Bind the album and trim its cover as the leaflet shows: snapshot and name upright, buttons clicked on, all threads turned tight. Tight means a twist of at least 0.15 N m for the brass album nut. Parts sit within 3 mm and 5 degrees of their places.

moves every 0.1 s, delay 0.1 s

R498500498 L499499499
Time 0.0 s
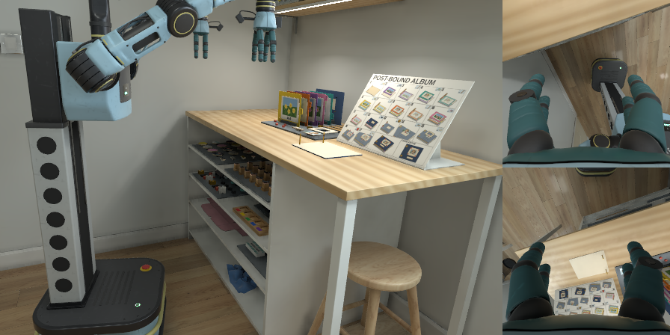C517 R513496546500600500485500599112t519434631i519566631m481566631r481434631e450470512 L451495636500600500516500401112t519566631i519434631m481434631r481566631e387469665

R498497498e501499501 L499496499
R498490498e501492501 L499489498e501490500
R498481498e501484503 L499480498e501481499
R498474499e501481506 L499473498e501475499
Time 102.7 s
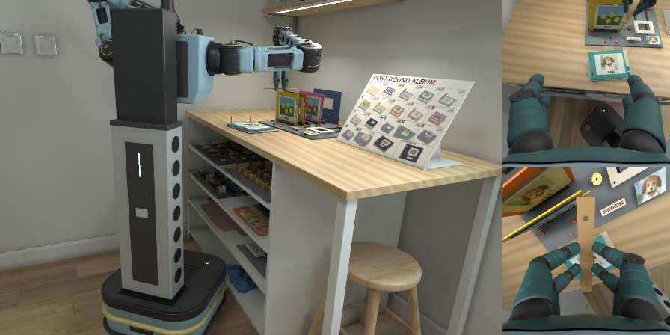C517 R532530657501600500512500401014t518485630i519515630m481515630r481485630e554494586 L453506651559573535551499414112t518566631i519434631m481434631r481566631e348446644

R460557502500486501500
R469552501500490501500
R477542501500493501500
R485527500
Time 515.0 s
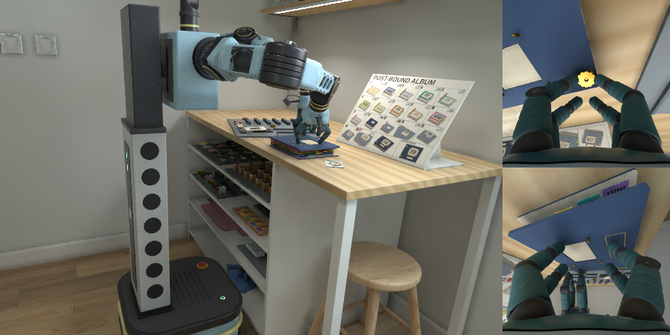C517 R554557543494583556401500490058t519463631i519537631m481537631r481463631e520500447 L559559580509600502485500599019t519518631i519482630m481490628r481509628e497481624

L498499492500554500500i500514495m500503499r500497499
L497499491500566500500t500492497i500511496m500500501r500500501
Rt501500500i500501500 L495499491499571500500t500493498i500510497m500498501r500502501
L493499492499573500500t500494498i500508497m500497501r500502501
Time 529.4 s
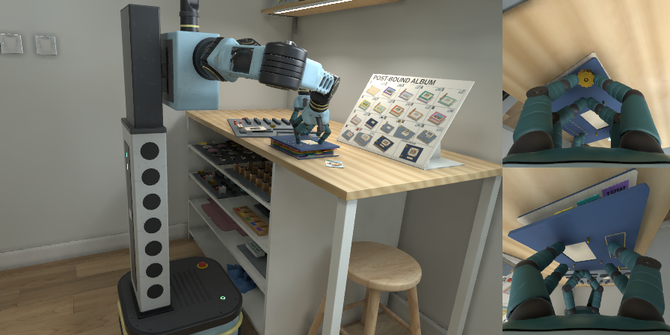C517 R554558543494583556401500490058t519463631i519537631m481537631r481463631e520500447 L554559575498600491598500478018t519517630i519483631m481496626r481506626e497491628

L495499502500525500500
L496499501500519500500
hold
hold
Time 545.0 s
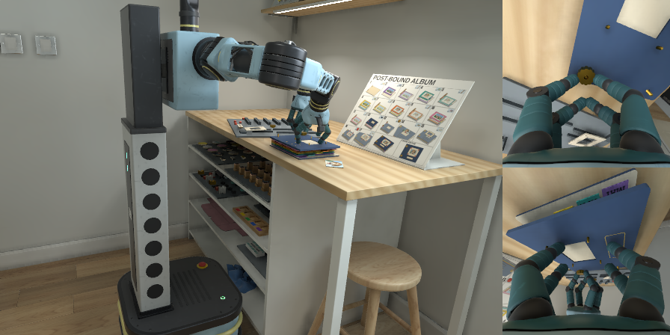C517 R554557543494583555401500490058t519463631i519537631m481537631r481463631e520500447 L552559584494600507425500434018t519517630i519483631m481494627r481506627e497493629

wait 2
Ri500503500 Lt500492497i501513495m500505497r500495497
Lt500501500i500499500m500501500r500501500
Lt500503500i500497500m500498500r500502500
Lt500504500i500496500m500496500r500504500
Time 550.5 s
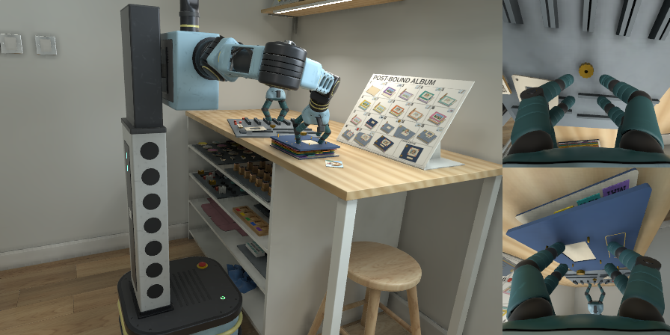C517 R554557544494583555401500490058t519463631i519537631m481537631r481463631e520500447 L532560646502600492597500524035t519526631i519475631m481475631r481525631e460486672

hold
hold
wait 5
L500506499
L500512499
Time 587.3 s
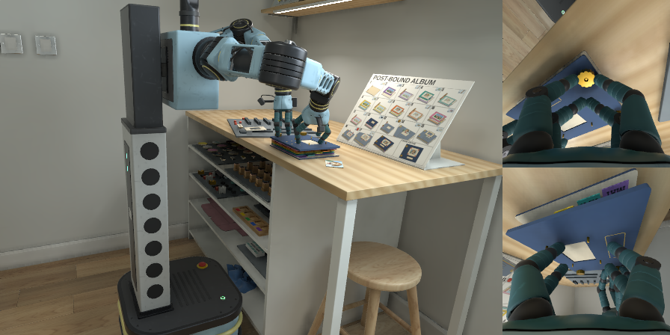C517 R554557543494583555401500490058t519463631i519537631m481537631r481463631e520500447 L536559567508600498524500597019t519517631i519482631m481494626r481507626e493474627

L493499492499570499500i500511497m500499501r500501501
L491499493499573500500t500493498i500510497m500499501r500501501
L490500495499574500500t500494498i500508497m500497501r500503501
L489500497500574500500t500495499i500506498m500495502r500505502
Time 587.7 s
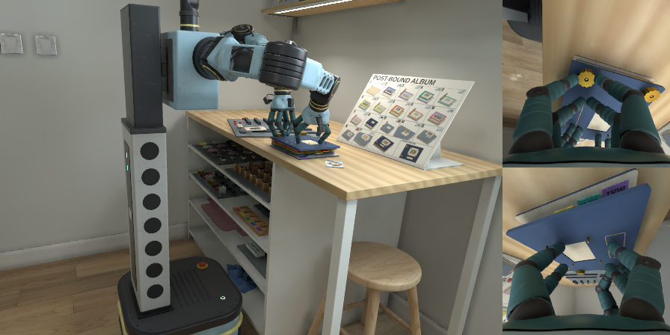C517 R554557543494583555401500490058t519463631i519537631m481537631r481463631e520500447 L533559564504600492587500549020t519518631i519482631m481492628r481508628e495480631

L489500499500573499500t500496499i500504499m500494502r500506502
L489500502500573500500i500504499
Ri500501500 L489500504499574500500t499497499i500504499m500496501r500504501
L490500506499574500500
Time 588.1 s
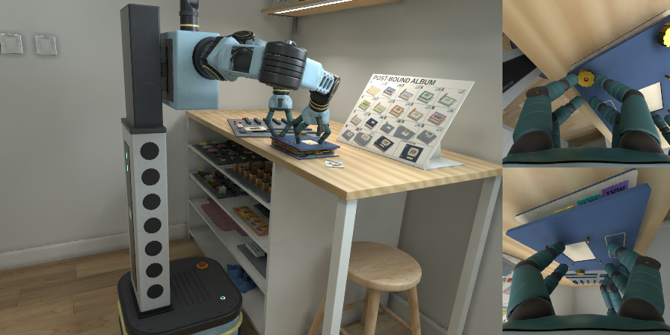C517 R554557543494583556401500490058t519463631i519537631m481537631r481463631e520500447 L530559564498600492595500470021t519518631i519481631m481487630r481514630e495485633

L491500508499574500500t500496499i500505498m500499500r500501500
L493500509500574500500i500507497m500502499r500498499
L495500510500574500500t500494498i500509497m500504498r500496498
L497500511500574500500t500493498m500505498r500495498
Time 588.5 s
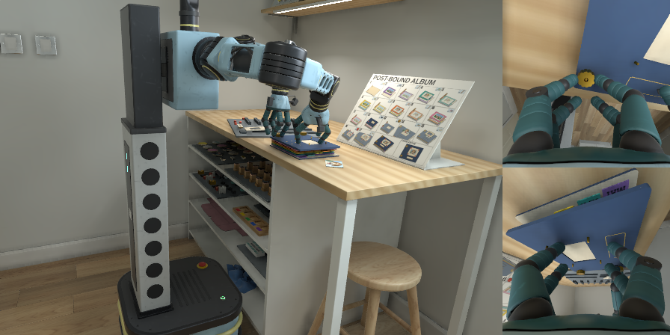C517 R554558543494583556401500490058t519463631i519537631m481537631r481463631e520500447 L527559566492600496543500410020t519518631i519481631m481486630r481514630e495488634

L499500511500574500500i500510497m500505499r500495499e500502500
L501499511500574500500t500493498
Rt500500499 L504500510500574500500m500501500r500499500
Ri500501501 L506500509500574500500t500494498i500508497m500499500r500501500
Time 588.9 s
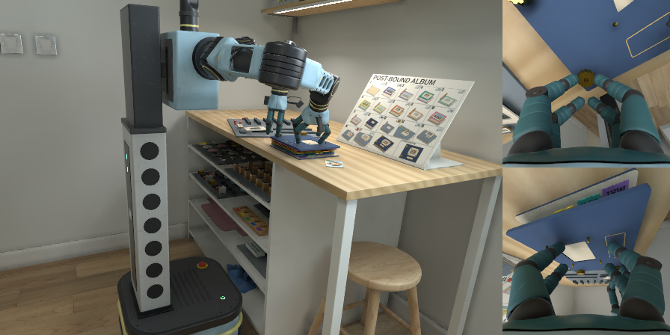C517 R554558543494583556401500490058t519463631i519537631m481537631r481463631e520500447 L527559569492600502474500404020t519518631i519482631m481491628r481509628e495489634

L507500508500574500500t500496499i500506498m500496501r500504501
Rt500500501 L509499506500574500500i500505499m500495502r500505502
L510499504500574500500t500497499i500504499
L510500502500574500500t500496499i500505499m500498501r500502501
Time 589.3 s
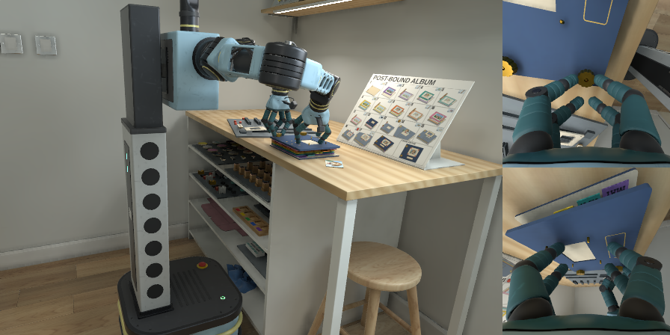C517 R554558544494583556401499490058t518463631i519537631m481537631r481463631e520500447 L529559572497600508407500463021t519518631i519481631m481488629r481513629e496490634

L510500500500574500500
Ri500501501 L510500498500573500500
L509500496500570500500
L507500497500551500500
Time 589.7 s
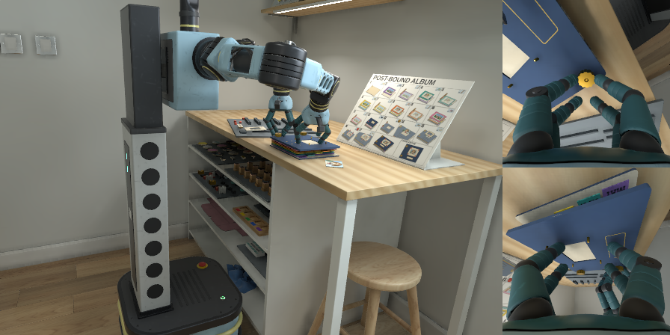C517 R554558543494583556401500490058t518463631i519537631m481537631r481463631e520500447 L532559572503600508405500533021t519518631i519481631m481487630r481514630e496491634

Lt500496499i500504499m500499500r500501500
L501500499500512500500
L500500500
hold
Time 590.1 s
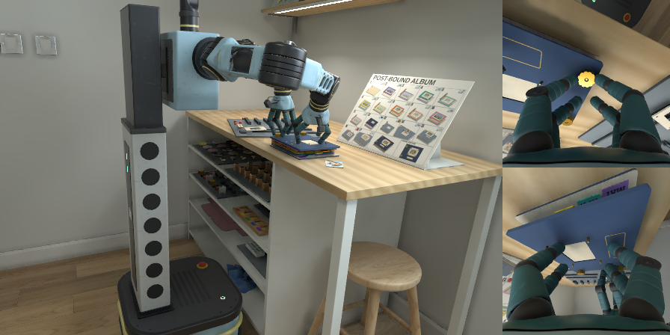C517 R554557543494583556401500490058t518463631i519537631m481537631r481463631e520500447 L534559571506600506429500570021t519519631i519482631m481486630r481514630e496491634

Ri500501502 Li500505499m500501500r500499500
L499499501500496500500i500504499
Rt501500500 L497499502500477500500t500499500i500501500
Ri500501501 L494498504500456500500t500501500i500499500m500498500r500502500e500493498
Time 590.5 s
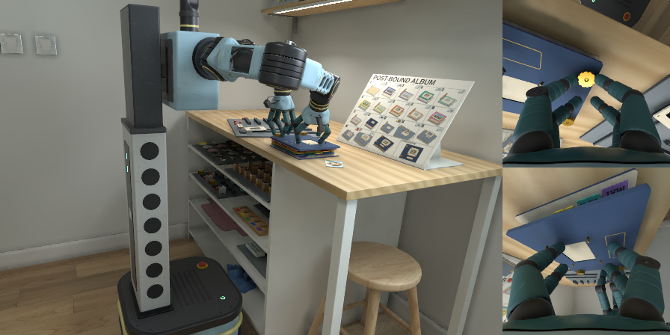C517 R554557543494583555401499490058t518463631i519537632m481537631r481463631e520500447 L534559571506600507427500569021t519519631i519481631m481486630r481514630e496491634

L491498504500439500500t500503500i500497500m500496500r500504500e500493498
L489498503500430500500t500505500i500495500m500494500r500506500e500496499
L488499501500427500500t500506500i500494500m500492501r500508501e500497499
Ri500501500 L489500499500426500500t500503500i500497500m500493501e500498499
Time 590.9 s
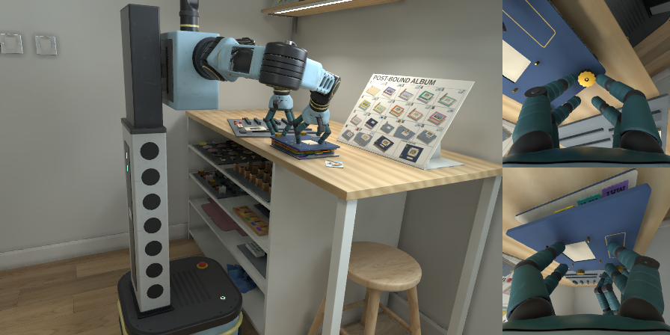C517 R554557543494583555401499489058t519463631i519537632m481537631r481463631e520500447 L531559572501600508401500511029t519523632i519478631m481482630r481518630e496490634

L489500497500426500500r500505501e500500500
L490500495501426500500t500499499e500499499
L491500494501426500500m500498500
Rt500499500 L493500492500425500500
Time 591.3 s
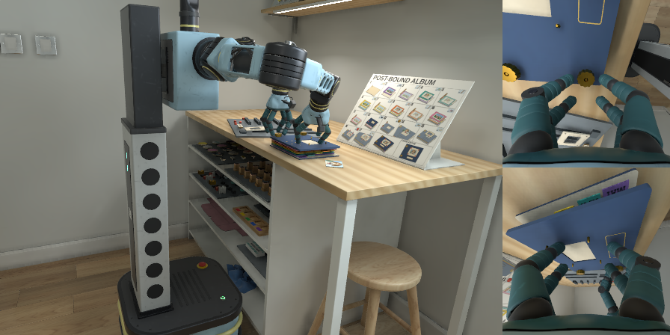C517 R554557543494583556401500490058t519463631i519537631m481537631r481463631e520500447 L528559571495600507418500443033t519525632i519476631m481477631r481523631e495489634

L495500491500425500500
L497500490500425500500
L499500490500426500500
L501500489500426500500
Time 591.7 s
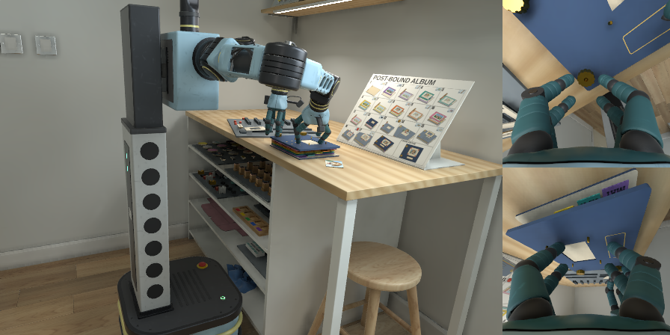C517 R554557543494583556401500490058t519463631i519537631m481537631r481463631e520500447 L527559569492600501487500401032t519524631i519476631m481476631r481524631e495489634

L503500490500426500500
L505499491500426500500e499490498
L507499493500426500500e499488497
L508500495500426500500e499487496
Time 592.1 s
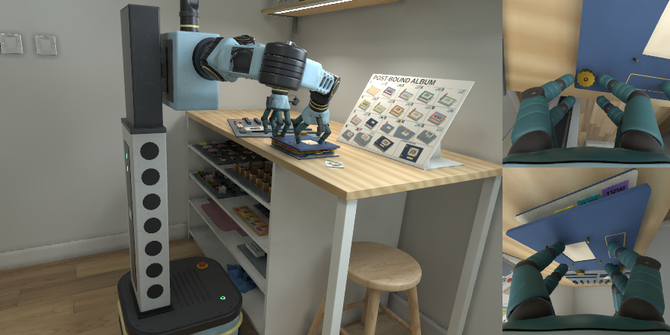C517 R554557543494583556401500490058t519463631i519537631m481537631r481463631e520500447 L528559565494600494571500429032t519524631i519476631m481475631r481524631e495486633

L510500497500426500500
Rt500500501 L510500499500425500500
L510499500499425500500
L510500503500425500500
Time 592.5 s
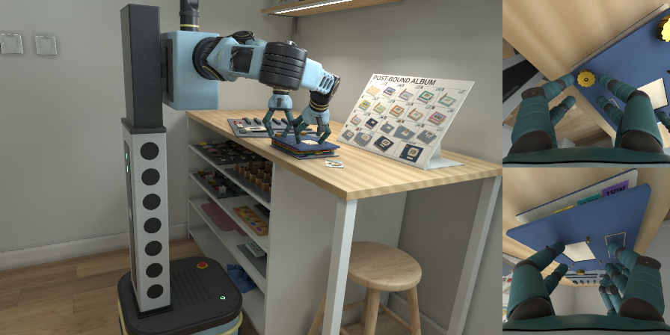C517 R554557543494583556401500490058t519463631i519537631m481537631r481463631e520500447 L531559564500600492600500494032t519524631i519476631m481475631r481524631e495483632

L509500505500426500500
L508500507500426500500
L506500508500426499500
Rt500499500 L505501509500430499500
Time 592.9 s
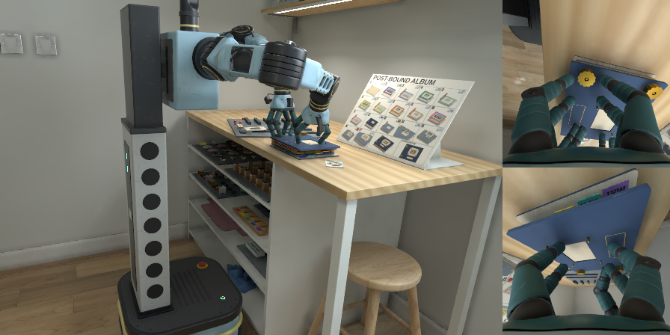C517 R554557543494583556400500490058t519463632i519537631m481537631r481463631e520500447 L534559565506600495565500576032t519524631i519476631m481475631r481524631e494477629

L503501507500448500500
hold
hold
Rt500499500
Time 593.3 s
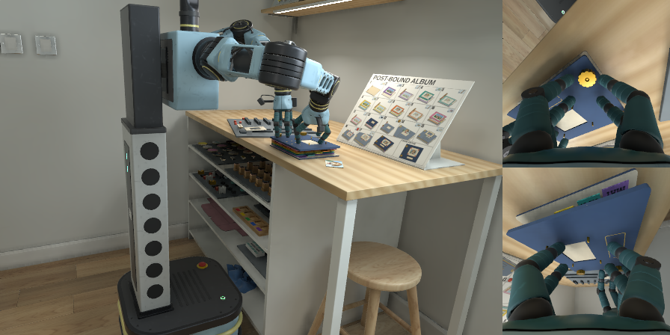C517 R554557543494583556400500490058t519463631i519537631m481537631r481463631e520500447 L536559567508600498517500599032t519524631i519476631m481475631r481524631e494474627

L499500501
hold
Lt500496500i500506500m500505500r500495500
Ri500501500
Lt500496500i500506500r500495500
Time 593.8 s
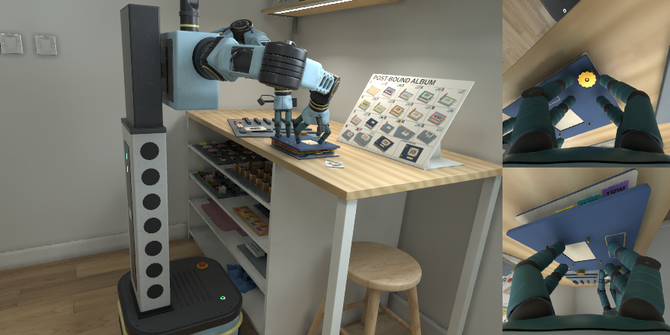C517 R554557543494583556401500490058t518463631i519537631m481537631r481463631e520500447 L536559567508600499515500599028t519522631i519478631m481477631r481522631e494474627

Lt500496500i500505500m500504500r500495500
Rt500499500 Lt500496500m500504500r500496500
Lt500496499i500508497m500506498r500493498
Lt500485494i500524489m500521491r500478490
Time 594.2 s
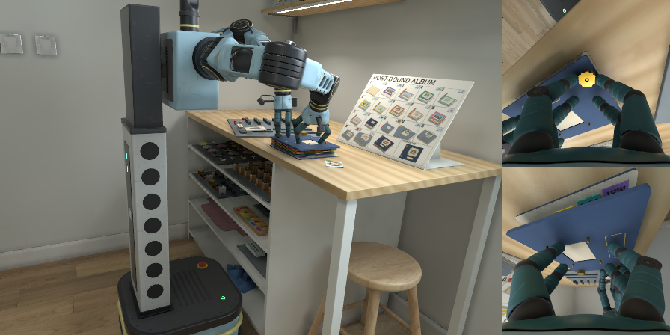C517 R554558543494583556400500490058t518463631i519537631m481537631r481463631e520500447 L536559567508600499515500599021t519519631i519482632m481482631r481516631e494474627

Ri500501501 Lt500477488i500536478m500532481r500468480
L499500500500503500500t500479490i500533481m500525486r500476485
L498500497500521500500t500482492i500530484m500516491r500485491
L497499494500542500500t500483493i500529485m500514493r500487493
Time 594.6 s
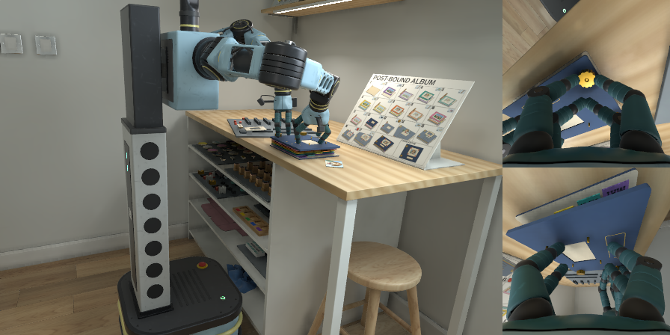C517 R554558543494583556400500490058t518463631i519537631m481537631r481463631e520500447 L536559567508600499516500599018t519517630i519484631m481494626r481504626e494474627

L495499493500558499500t500484493i500528486m500513493r500488493
Ri500501501 L494499493499566500500i500527486
Rt501500500 L492499494500569500500t500484494i500526487m500512494r500489494
L491500495500570500500
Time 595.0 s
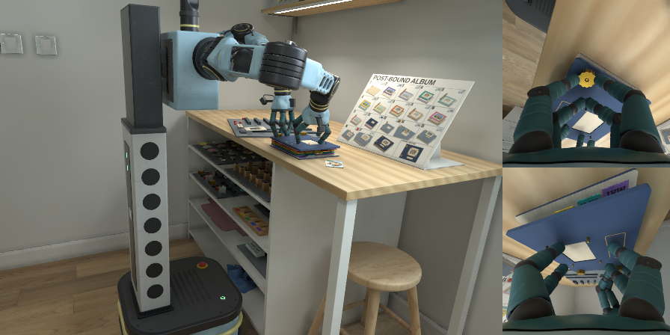C517 R554558543494583556401500490058t518463631i519537631m481537631r481463631e520500447 L534559565506600494571500571018t519518630i519483631m481494626r481504626e494479630

L490500497500570500500
L490500499499570500500t500485494
L489499501499570500500
L489499503499570500500m500511494e501509503
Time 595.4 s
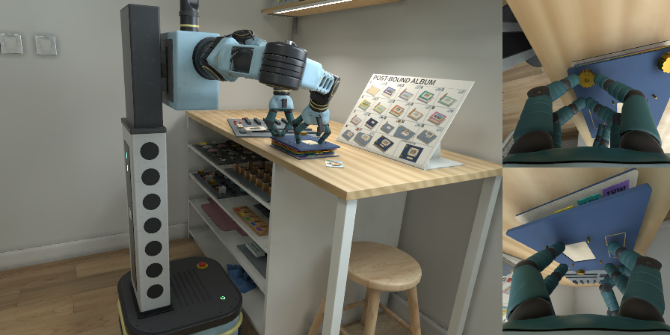C517 R554557543494583556401500490058t519463631i519537631m481537631r481463631e520500447 L531559563501600492599500511018t519518630i519483631m481493627r481505626e495483632

L490500505500570499500t499485494
L491500506500567499500
Ri500500501 L494500505500549500500
L497499503500529500500
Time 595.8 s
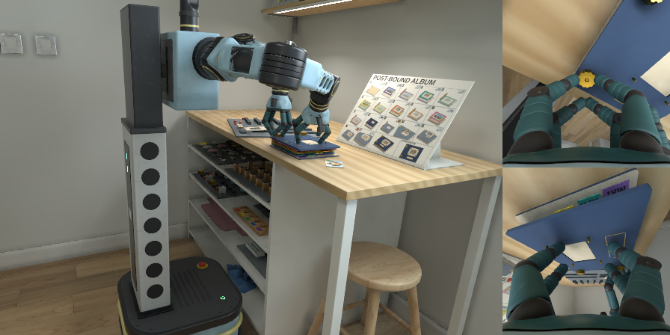C517 R554557544494583556401500490058t519463631i519537631m481537631r481463631e520500447 L528559565495600493579500439018t519518630i519484631m481493627r481505626e495486633

hold
L499499501
hold
Rt500500501
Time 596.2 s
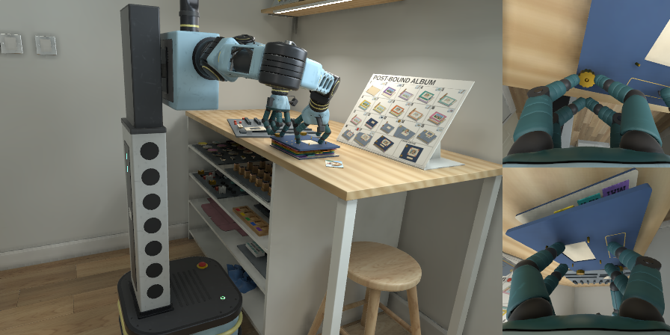C517 R554557544494583556401500489058t519463631i519537631m481537631r481463631e520500447 L527559565493600495562500421018t519518630i519484631m481493627r481505626e495487633

Lt500488496i500520491m500509496r500492496
Ri500500501 Lt500496499i500507498m500503499r500497499
Lt500501500i500499500m500499500r500501500
Ri500500501 Lt500503500i500497500m500497500r500503500
Lt500505500i500495500m500495500r500505500
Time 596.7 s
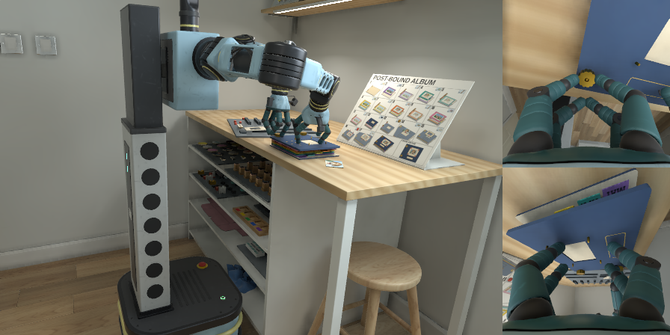C517 R554557543494583556401500490058t519463632i519537631m481537631r481463631e520500447 L527559565493600495562500421022t519520630i519482631m481492627r481506627e495487634

Rt500499500 Lt500506500i500493499m500489502r500513502
Lt500504500i500495500m500488503r500514503
Lt500500501m500489503r500512503
Rt500500499 L500500500500497500500r500508502
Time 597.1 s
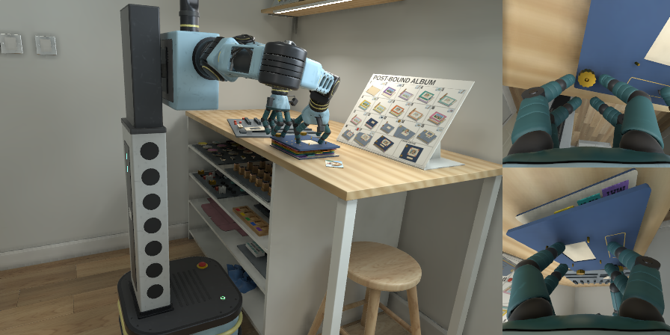C517 R554557543494583556401500490058t518463631i519537631m481537631r481463631e520500447 L527559565493600495561500421033t519525630i519476631m481483629r481516628e495487634

L501499498500482500500t499499500m500496501
L503499497500465500500r500503501
L505500496500452500500m500498501
L506501497500449500500
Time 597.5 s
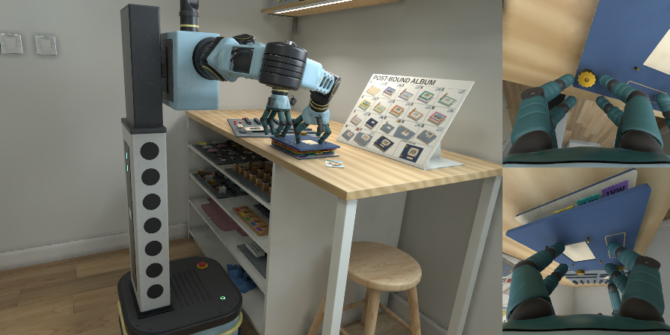C517 R554557543493583555401499490058t518463630i519537631m481537631r481463631e520500447 L528559565495600493577500437032t518524631i519475631m481477630r481524631e495486633

L505501498500462500500
Rt500500501 L502501499500478500500
hold
hold
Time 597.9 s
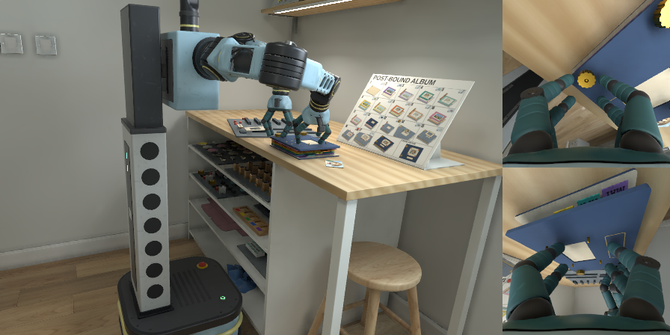C517 R554557543493583555401499490058t518463631i519537631m481537631r481463631e520500447 L530559564498600492596500470033t518524631i519475631m481475631r481524631e495484633

hold
Rt501500500i500501500
Lt500495500i500505500m500505500r500495500
Lt500490500r500490500
Lt500496500i500505500m500506500r500496500
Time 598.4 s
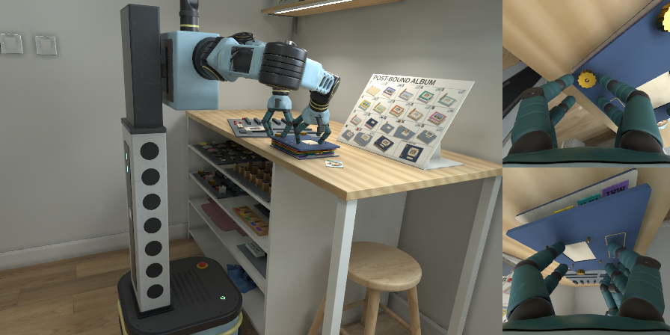C517 R554557543494583556401500490058t519463631i519537631m481537631r481463631e520500447 L530559564498600492596500473028t518522631i519477631m481477631r481522631e495484633

Lt500501500i500505500m500506500r500496500
Li500505500m500505500r500497500
Ri500500501 Lt500495499i500507498m500507498r500493498
Lt500482493i500523489m500522489r500477489
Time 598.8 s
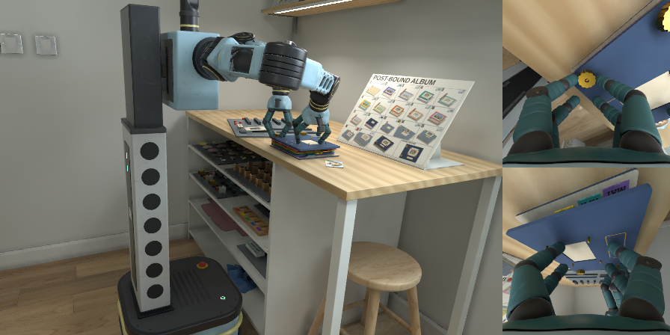C517 R554557544494583556401500490058t519463631i519537631m481537631r481463631e520500447 L530559564498600492596500473023t518521631i519482631m481483631r481517631e495484633

Lt500473487i500536477m500534478r500466478
Lt500473486i500538475m500531478r500470479
Lt501475488i500536478m500523484r500477485
Rt500499501 Lt501477489i500534479m500522486r500479486
L499499500500504500500i500533480m500521486r500480487
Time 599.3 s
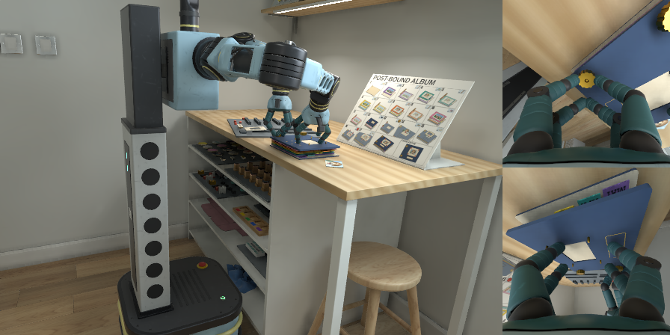C517 R554557543494583556401500490058t519463631i519537631m481537631r481463631e520500447 L530560564498600492596500473017t519517630i519484630m481495626r481505626e495484633

L499499501500509500500t500478490i500533481m500521487
L498499501500512500500i500532481m500520487r500481488
Rt500499500 L498499501500513500500
L498499501500514500500
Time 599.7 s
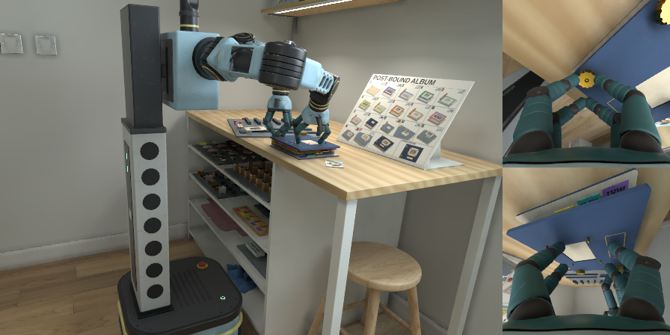C517 R554557543495583556401500490058t519463632i519537631m481537631r481463631e520500447 L529560564497600492593500464018t519517630i519484630m481495626r481505626e495485633

L498499501500514500500i500532482m500520488
L498499501500515500500t499479491
L498499501500514500500m500519488
L499499501500510499500i501532482r500481489
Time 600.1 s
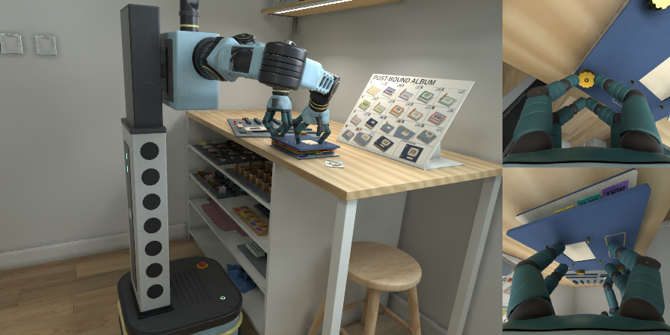C517 R554557543494583555401500490058t518463631i519537631m481537631r481463631e520500447 L529559564495600492586500449018t519517630i519483631m481494627r481505626e495486633

hold
hold
L500499500500502500500
Lt499480491i501531483r500482489
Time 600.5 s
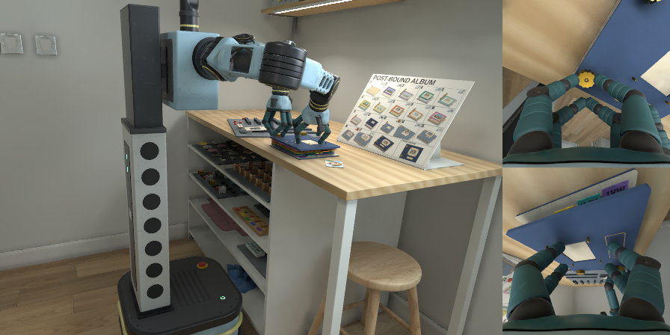C517 R554557543494583555401500490058t518463631i519537631m481537631r481463631e520500447 L528560564495600493584500445018t519517630i519483631m481494627r481505626e495486633

Rt501499500
Li501531483m500518489
Li501531483r500483489
L499499500500505500500i501531483
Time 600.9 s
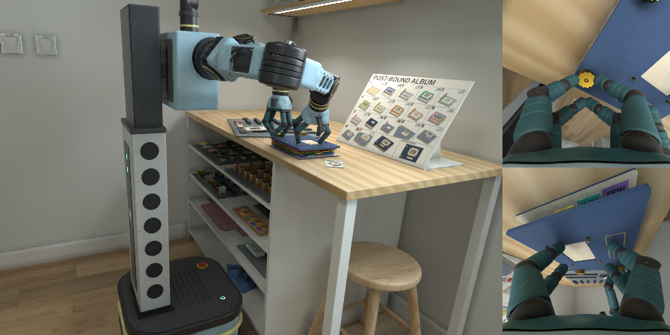C517 R554557543494583555401500490058t519463631i519537631m481537631r481463631e520500447 L528559564495600493583500445018t519517630i519483631m481494627r481505626e495486633

L498499501500509500500i501531483
L498499501500512500500i502531483
L498499501500514499500i502530483
L498499502500515499500i502530483
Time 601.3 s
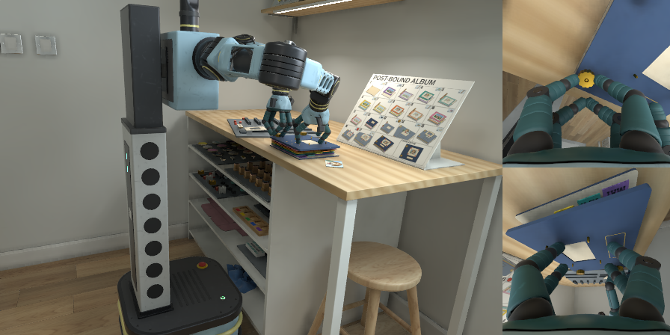C517 R554557543494583556401500490058t519463631i519537631m481537631r481463631e520500447 L528560565494600493577500436018t519517630i519483631m481494627r481505626e495487633

L498499502500515500500i502531483
Rt500500499 L498499502500515500500i502531482
L498499502500514500500i502532482
Ri500501500 Li502532482
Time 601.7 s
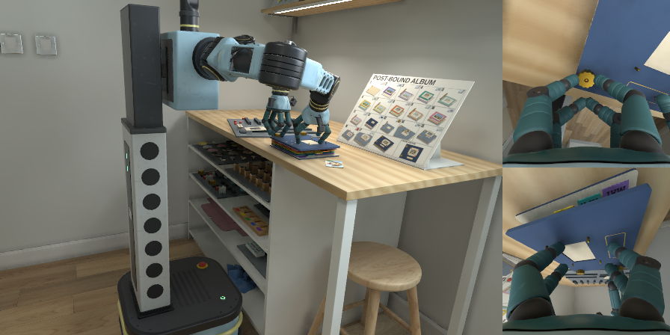C517 R554557543494583556401500490058t519463630i519537631m481537631r481463631e520500447 L528560565493600494566500425018t519517630i519483631m481494627r481505626e495487633

Ri500501500 L499499501500506500500i502531482
Rt500500501i500500501 Li502531482
Ri500500501 Li502531482
Li502531482
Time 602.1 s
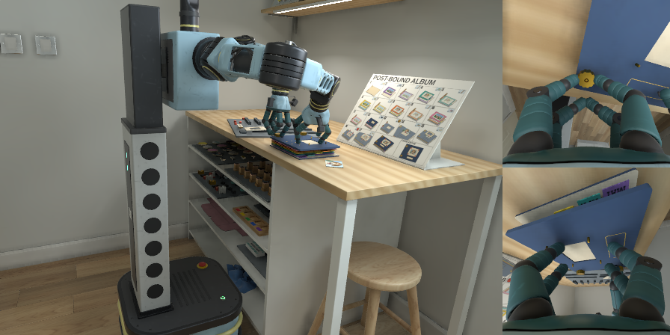C517 R554557543494583556401500490058t519463631i519537631m481537631r481463631e520500447 L527559565493600495563500422018t519517630i519483631m481494627r481505626e495487633

Li502532482
Li502532482
Li502532482
Li502532482
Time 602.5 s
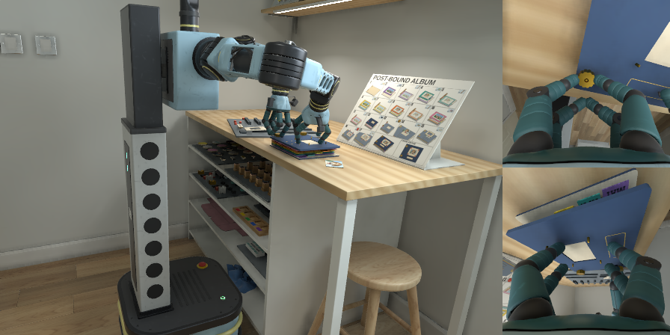C517 R554557543494583556401500490058t519463631i519537631m481537631r481463631e520500447 L527560565493600495563500422018t519517630i519483631m481494627r481505626e495487633

L499498500i502532482
Li503531482
Li503531482
Li503532482
Li503532482
Rt500499501i500499500 Li503532482
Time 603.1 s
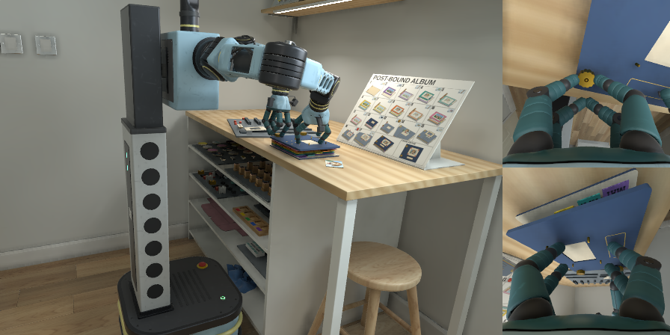C517 R554557543494583555401500490058t518463631i519537631m481537631r481463631e520500447 L527559565493600495562500422018t519517630i519483631m481494627r481505626e495487633

Li503532482
L499499500500503499500t499481492i503532482
Ri500499501 L499499501500507499500i503531482
L499498501500511499500i503532482
L498498502500513500500i503532482
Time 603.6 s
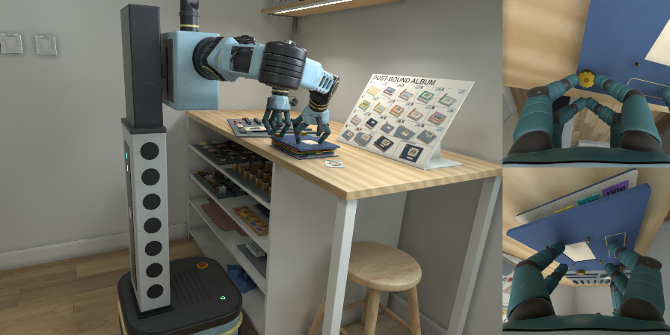C517 R554557543495583556400500490058t518463631i519537631m481537631r481463631e520500447 L527559565493600495561500420018t519517630i519483631m481494627r481505626e495487633

L498498502500514500500i503531482
L498499502500515500500i503531482
Rt501500500 L498499502500515500500i503532482
L498499502500515500500i503532482
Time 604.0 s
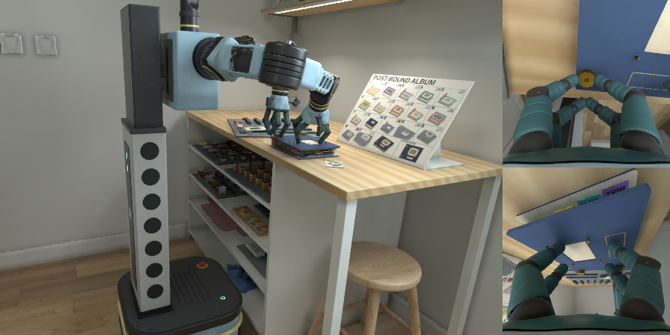C517 R554557543494583556401500490058t518463632i519537631m481537631r481463631e520500447 L527559566492600496549500413018t519517630i519483631m481494627r481505626e495488633

L499499502500513499500i503532482
Li503532482
Rt501500500 Li503532482
Li503531482
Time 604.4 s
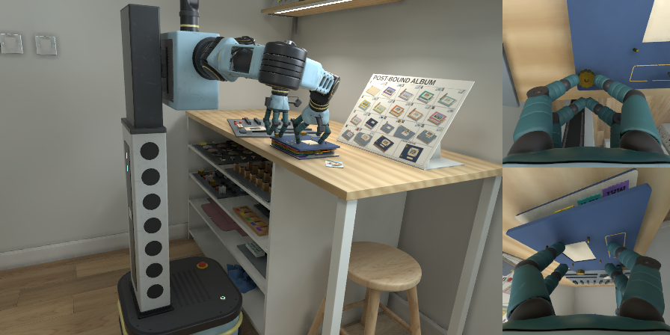C517 R554557543494583555401500490058t519463631i519537631m481537631r481463631e520500447 L527559566492600497536500407018t518517630i519483631m481494627r481505626e495488634

Li503531482
Li503531482
Li503531482
Li503532482
Rt500500499 L499498501499503500500i503532482
L499498501499507500500i503532482
